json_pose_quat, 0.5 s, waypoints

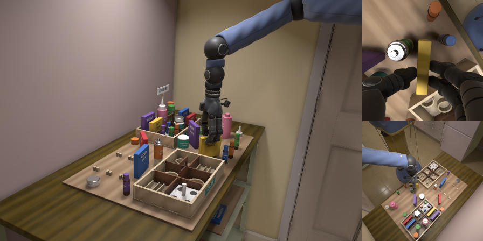R 674 -350 112, 0 0 -100, -74 67 0, 16, tips 0 -20 177, 15 19 178, -15 19 178. Base. Camera 330 689 568, 39 -86 -34, -90 -43 5
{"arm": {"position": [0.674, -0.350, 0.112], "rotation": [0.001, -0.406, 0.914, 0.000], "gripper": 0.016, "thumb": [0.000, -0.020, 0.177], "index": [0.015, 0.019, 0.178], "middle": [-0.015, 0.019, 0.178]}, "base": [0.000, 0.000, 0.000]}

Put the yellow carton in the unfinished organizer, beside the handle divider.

{"arm": {"position": [0.676, -0.318, 0.210], "rotation": [0.002, -0.436, 0.900, -0.002], "gripper": 0.001, "thumb": [0.000, -0.015, 0.175], "index": [0.015, 0.015, 0.177], "middle": [-0.015, 0.015, 0.177]}}
